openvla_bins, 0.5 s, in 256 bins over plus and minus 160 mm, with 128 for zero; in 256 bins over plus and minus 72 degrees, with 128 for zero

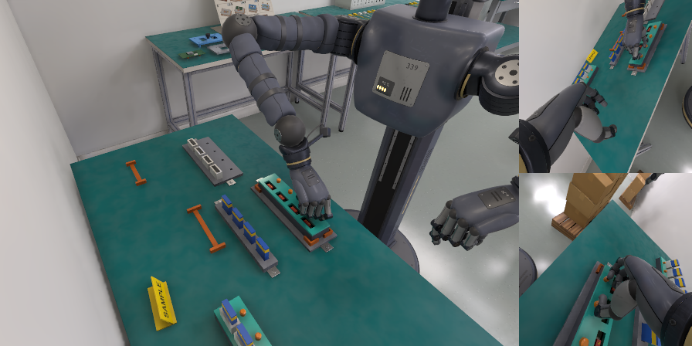R 132 102 820, -4 75 66, 55 57 -61, 21, tips 17 21 106, 17 69 104, 6 44 74, -10 40 66, -21 39 60. L 354 120 582, 0 77 64, 100 1 -1, 27, tips 15 -18 124, 15 -76 125, 7 -43 74, -10 -40 66, -21 -39 59. Base. Camera 646, 1 -77 -64

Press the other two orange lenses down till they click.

128 97 102 128 128 128 94 128 125 128 127 135 128 128 128 128 128 128 128 128 128 128 128 128 128 128 128 128 72 128 128 128 128 128 128 128 128 128 128 128 128 128 128 128 128 128 128
